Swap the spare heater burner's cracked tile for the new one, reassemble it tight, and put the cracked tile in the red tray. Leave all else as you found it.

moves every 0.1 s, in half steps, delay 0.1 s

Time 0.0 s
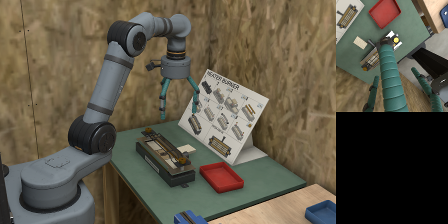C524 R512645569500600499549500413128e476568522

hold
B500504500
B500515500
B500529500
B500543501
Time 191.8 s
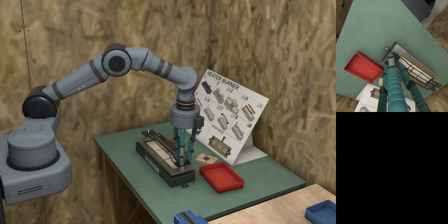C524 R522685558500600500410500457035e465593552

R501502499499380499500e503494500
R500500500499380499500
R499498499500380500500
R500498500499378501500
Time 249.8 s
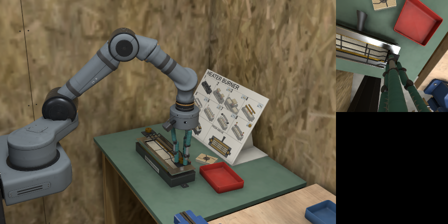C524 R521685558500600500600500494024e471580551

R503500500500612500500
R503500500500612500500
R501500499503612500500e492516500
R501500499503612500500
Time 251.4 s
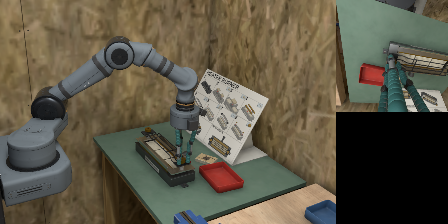C524 R521685558500600500402500521025e468587552

R501500501501616499500
R501502501501618499500
R503500500500612500500e496514501
R499500499500572503500
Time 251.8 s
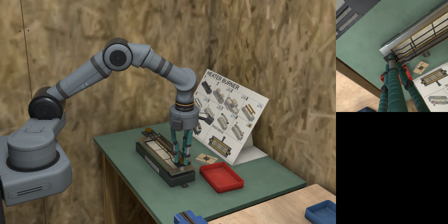C524 R522685558501600500448500585025e467589552

R499500501501534499500
hold
hold
R501500501500504500514
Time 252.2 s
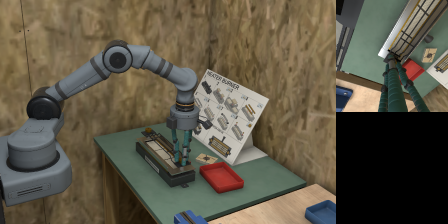C524 R521685558500600500476500597025e466590552

R501500501500502500500
hold
hold
R500498500
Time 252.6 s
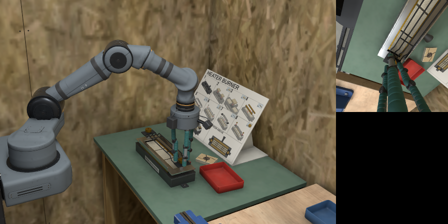C524 R521685558500600500478500597039e466590552

R499480499
R501462501500498500537
R510458513497492494500
R524468527493482490500
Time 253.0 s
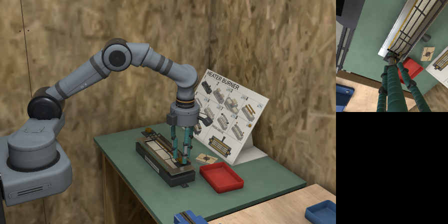C524 R521681558500600500477500597040e465588552

R542480551486468486500
R556490569482458481500
R561502577478454480500
R564512580476452478500
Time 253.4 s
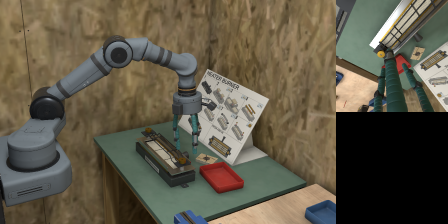C524 R529676568511599493457511590072e465588560

R564522580475454480500
R564534577473454481500
R557548570473458484500
R550562563475464486500
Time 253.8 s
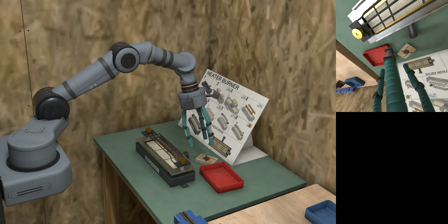C524 R543681585529594481433534566076e469598574

R538570547482474490500
R525572529490484493500
R514560511496492496500
R504544504
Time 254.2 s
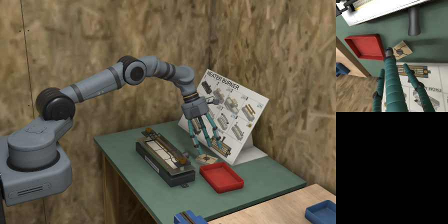C524 R551695595539588475424547546076e474612583

R501522501500498497500
hold
hold
hold
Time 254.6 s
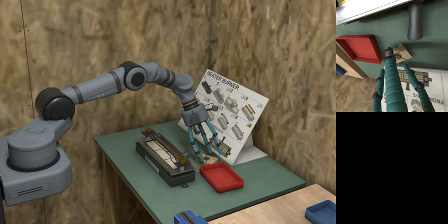C524 R551700596541588475424548544076e474616584

hold
R499506499
R496510499
R497512500
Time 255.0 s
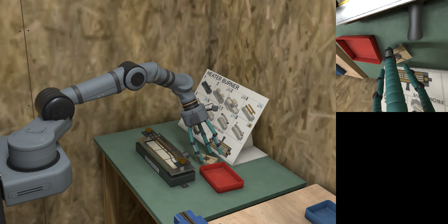C524 R551701596541588475424548544076e474616584

R499512501500498500485
R499510501
hold
R500500500
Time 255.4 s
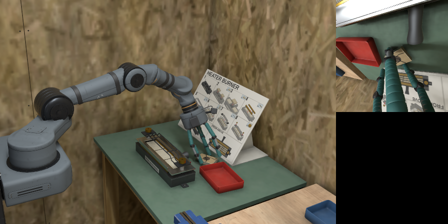C524 R550703596541588475424548544071e473618584

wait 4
R500500500
hold
hold
R500476497500498500500
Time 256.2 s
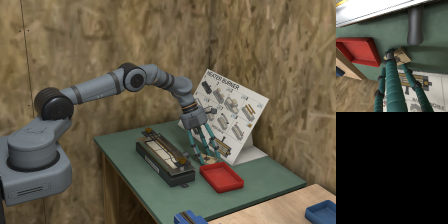C524 R550704596541588475424548544063e473618584

R503452492500492500500
R510438470500476500500
R516440448501458501500
R521454432501446501500
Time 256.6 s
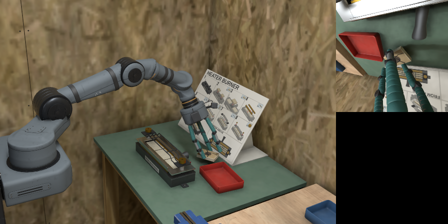C524 R551695594543588479421548537063e471610581

R525472428500440503500
R525490428500438503500
R525498431500440503500
R521506435501446501500
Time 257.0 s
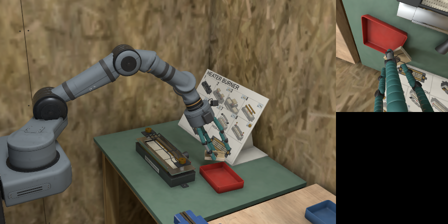C524 R556689579547588499412547500063e471596564

R519512442501452501500
R516520456501462501500
R512528475501474501500
R506524489500486500500
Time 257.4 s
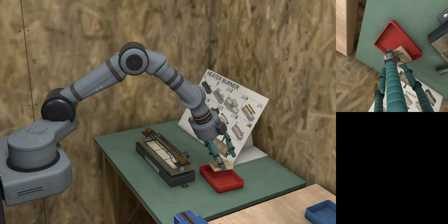C524 R561691566544589515417546470063e479591550

R501512496500494500500
hold
hold
hold
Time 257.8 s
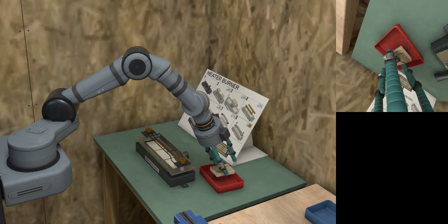C524 R561694565543589518419546465063e482594548

hold
R497498500500514500500
R499496499500530500500
R499496501500540500500e481504529
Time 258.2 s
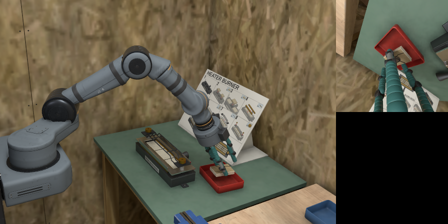C524 R561694564544589515416546471063e481593549

R500496500500548500500e474520536
R496498499499554499500
R497498497497560500500
R499498496497564500500
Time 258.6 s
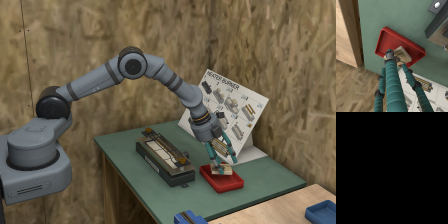C524 R560693565546589499411546502063e477596555

R499498496497564500500e497546542
R496498499496564499500
R494498500496564499500
R496502499499562499500
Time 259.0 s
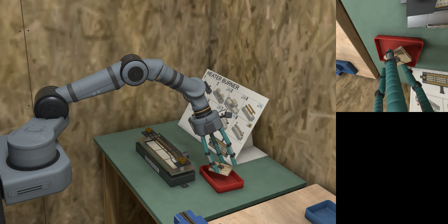C524 R560693564540589477422546542063e477605564

R496504499500562500500
R494502500499560501500
R494502500499556501500
R496506499500544500500
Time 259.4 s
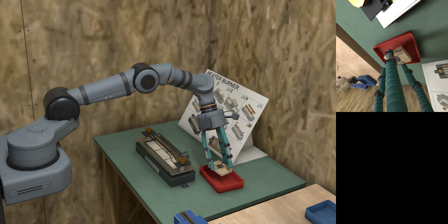C524 R559693564525588461448547572063e486613570

R497510500500528500500
R497508500500516500500
R499504501
hold
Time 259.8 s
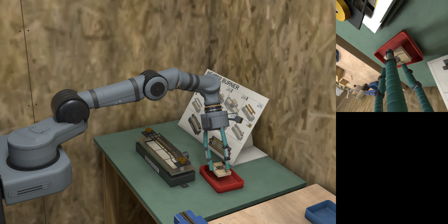C524 R558695564517588456463547580063e493620571

hold
hold
R503498500500486500500
R503496500500470500500
R501492501500454500500
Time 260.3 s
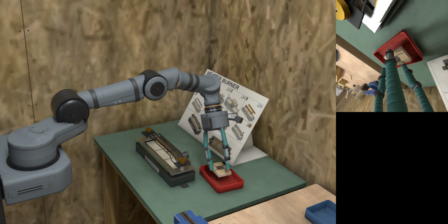C524 R559695564519588457460547579063e492619571

R503494500500444500500
R504496499501440499500
R506496500501438499500
R504496501500436500500
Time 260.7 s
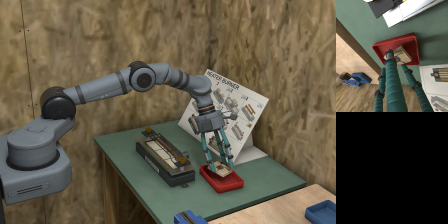C524 R559694564534589468433546558063e481611569

R504496501500438500500
R506498500500440500500
R504500501501438501500
R503500503501438501500
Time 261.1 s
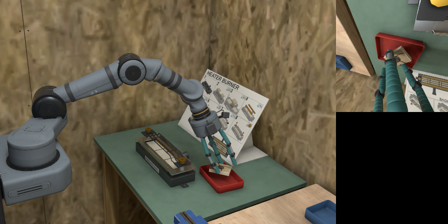C524 R560694564545589487414546521063e475602561

R504500501503436500500
R504500501501440501500
R504500501501448501500e517494463
R501504504503462500500
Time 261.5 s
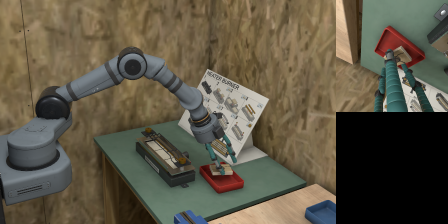C524 R561694565545589508413546481063e478595553

R500506503503476500500
R500504503501488501500
hold
R501502501500498500500
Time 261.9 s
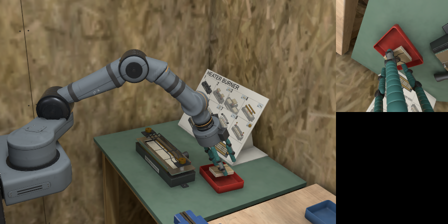C524 R561694565543589517419546465063e479596549

hold
hold
hold
R501508499
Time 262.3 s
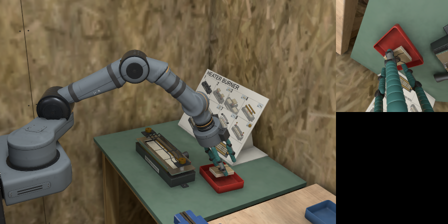C524 R561695565542589518419546464063e480597549

R500518497501498499500
R501526499
R501528499
R500526500
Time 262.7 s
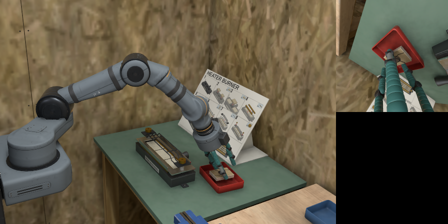C524 R561699565543588519419547463063e480599548

R500522500
R500516500
R500510500500500500506
R500510500
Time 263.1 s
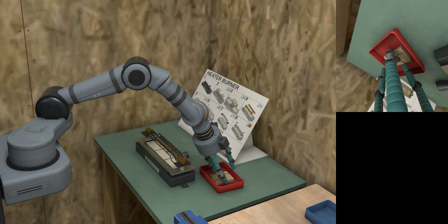C524 R561702565543588519420547463063e482602548

hold
hold
hold
hold
hold
